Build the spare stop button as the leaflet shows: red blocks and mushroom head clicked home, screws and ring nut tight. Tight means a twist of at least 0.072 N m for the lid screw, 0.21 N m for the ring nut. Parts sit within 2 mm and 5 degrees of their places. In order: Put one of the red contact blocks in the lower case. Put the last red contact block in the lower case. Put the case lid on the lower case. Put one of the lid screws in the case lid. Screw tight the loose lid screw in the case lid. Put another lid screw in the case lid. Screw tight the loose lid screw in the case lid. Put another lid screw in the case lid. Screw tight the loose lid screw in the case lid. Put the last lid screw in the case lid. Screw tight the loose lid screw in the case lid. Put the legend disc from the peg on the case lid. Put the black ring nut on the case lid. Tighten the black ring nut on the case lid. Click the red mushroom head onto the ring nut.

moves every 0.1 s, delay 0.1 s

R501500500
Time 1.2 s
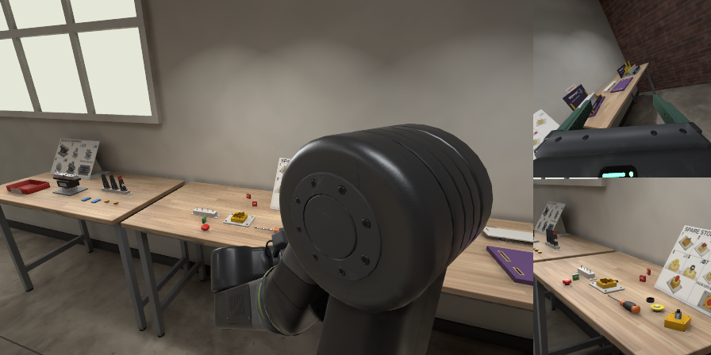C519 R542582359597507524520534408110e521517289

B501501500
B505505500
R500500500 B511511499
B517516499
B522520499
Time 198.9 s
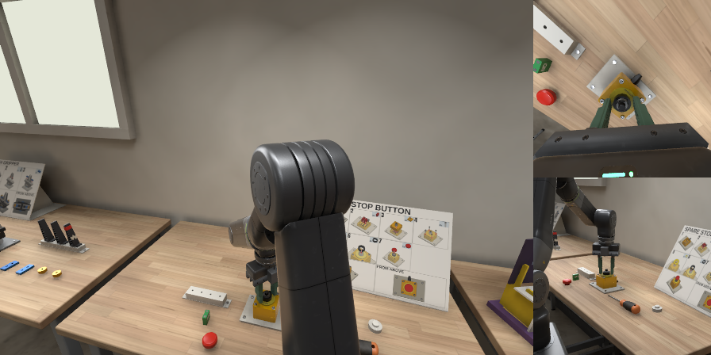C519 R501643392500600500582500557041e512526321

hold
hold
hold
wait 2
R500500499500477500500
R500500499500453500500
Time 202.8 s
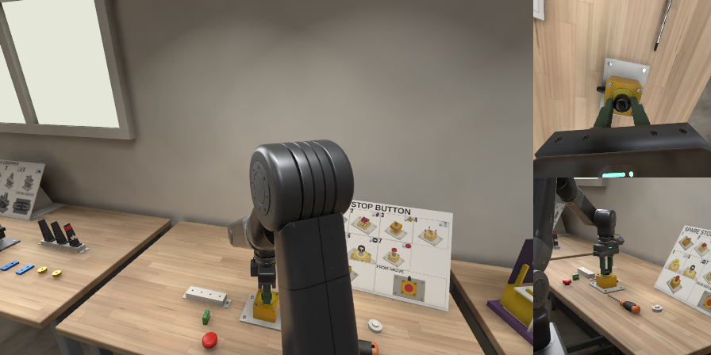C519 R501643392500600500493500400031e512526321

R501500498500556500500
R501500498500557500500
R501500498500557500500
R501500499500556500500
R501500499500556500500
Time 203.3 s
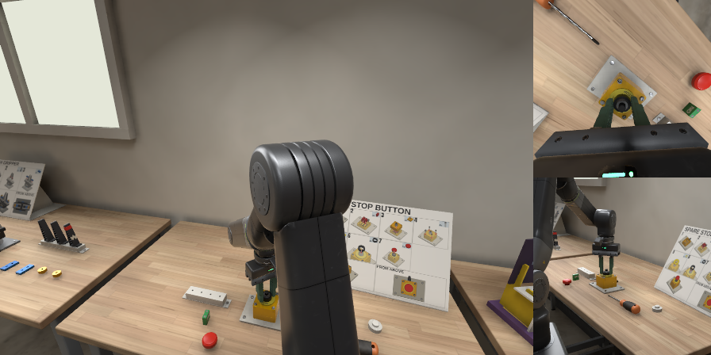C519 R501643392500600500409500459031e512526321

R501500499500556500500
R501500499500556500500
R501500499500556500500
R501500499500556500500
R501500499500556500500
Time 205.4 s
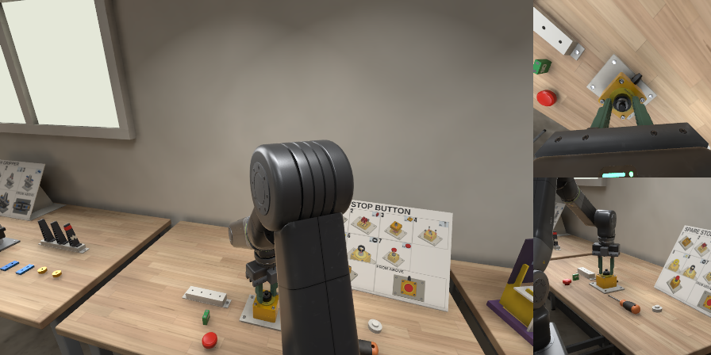C519 R501644392500600500573500568037e512526321

R501499499501445500500
R500499499501445500500
R500499499500444500500
R501500499500444500500
R501500499500445500500
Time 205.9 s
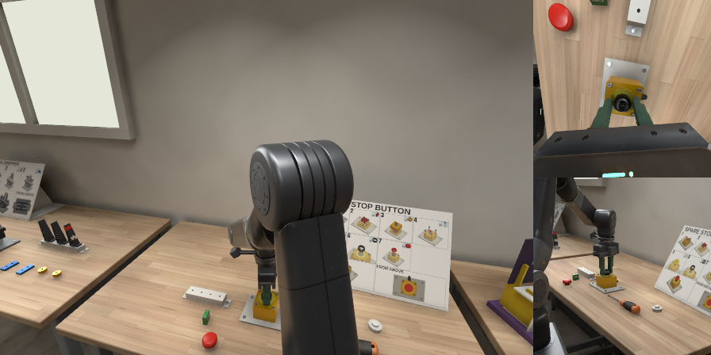C519 R501644392500600500475500597037e512526321

R501499499500445500500
R501499499500445500500
R501499499500444500500
R500499499500444500500
R500500499500445500500
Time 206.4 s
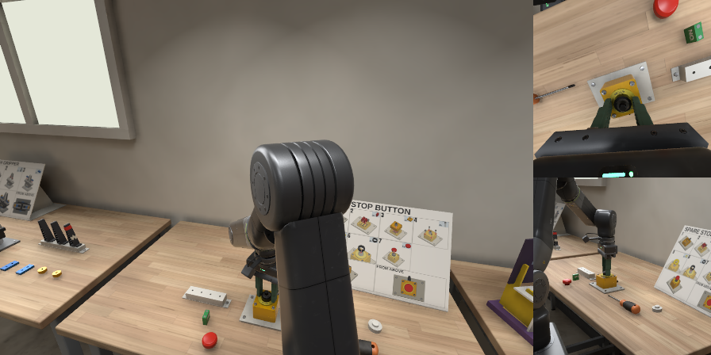C519 R501644392500600500403500525037e512526321

R501500499500445500500
R501499499500444500500
R501499499500444500500
R500499499500445500500
R500499499500445500500
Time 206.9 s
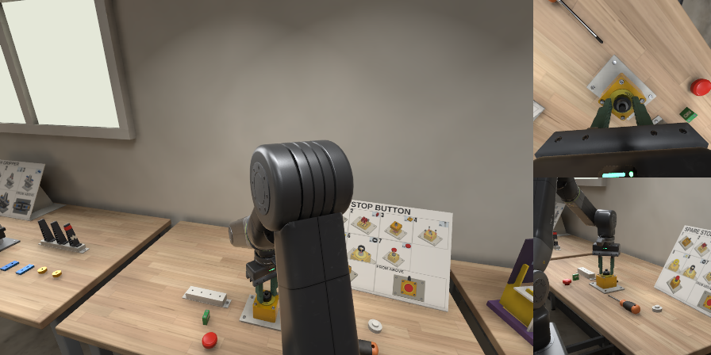C519 R501644392500600499424500435037e512526321

R501500499501445500500
R501500499501445500500
R501499499500444500500
R500499499500444500500
R500499499500449500463
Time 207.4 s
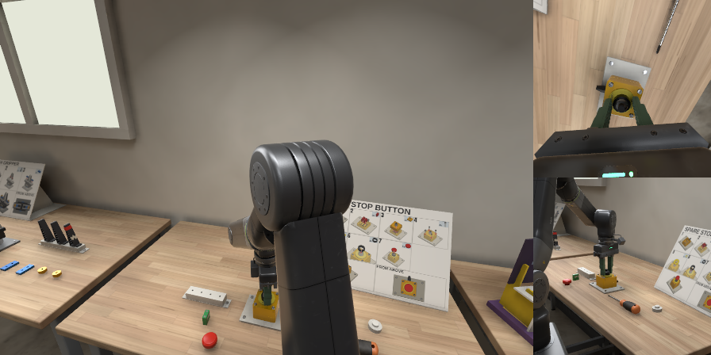C519 R501644392500600500521500402037e512526321

R501499499500468500500
hold
hold
hold
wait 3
R501500499500523500500
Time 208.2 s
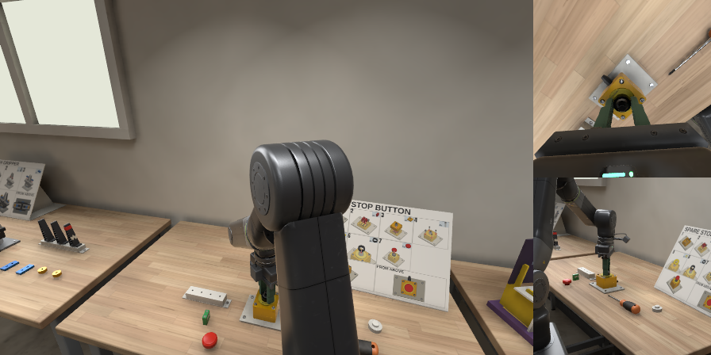C519 R501644392500600500557500418031e512526321

R501500499500547500500
R501500499500555500500
R501500499500555500500
R501500499500554500500
R501500499500554500500
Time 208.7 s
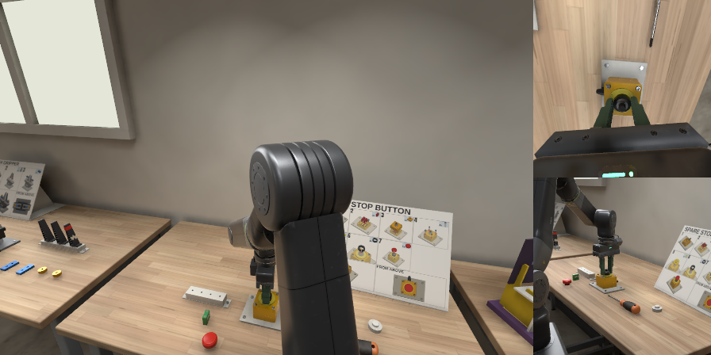C519 R501644392500600500482500402031e512526321

R501500499500555500500
R501500499500555500500
R501500499500555500500
R501500499500555500500
R501500499500555500500
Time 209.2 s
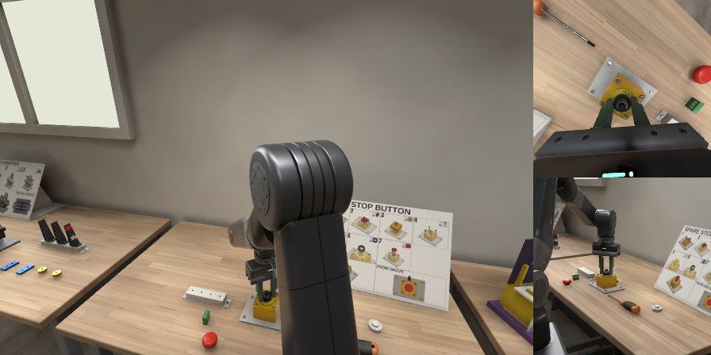C519 R501644392500600500406500467031e512526321

R501500499500555500500
R501500499500555500500
R501500499500555500500
R501500499500554500500
R501500499500554500500
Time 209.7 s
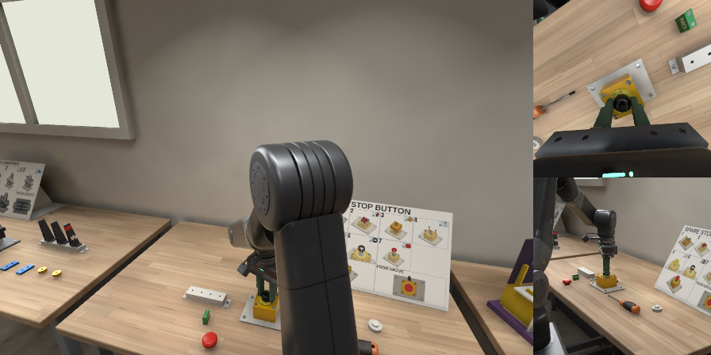C519 R501644392500600500425500566031e512526321

R501500499500555500500
R501500499500555500500
R501500499500555500500
R501500499500552500500
R501499499500532500500
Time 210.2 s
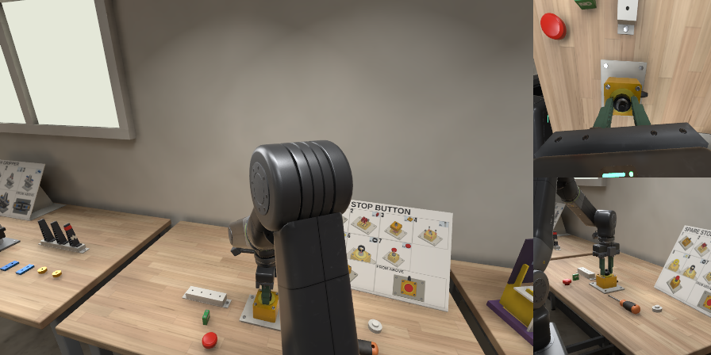C519 R501644392500600500529500596031e512526321

R501499499500511500500
hold
hold
R500499499500500500508
hold
hold
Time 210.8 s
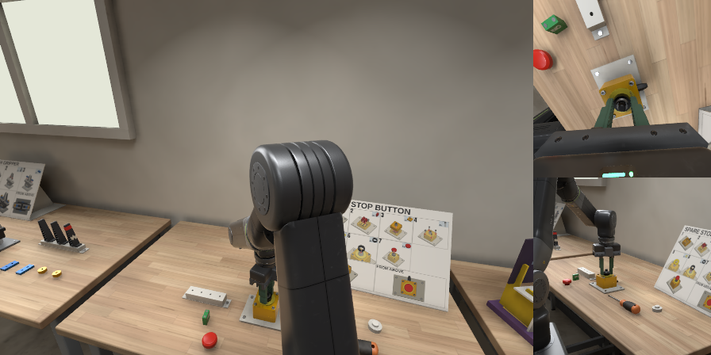C519 R501644392500600500546500589029e512526321

hold
hold
hold
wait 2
R501500499501478500500
R501500499501457500500
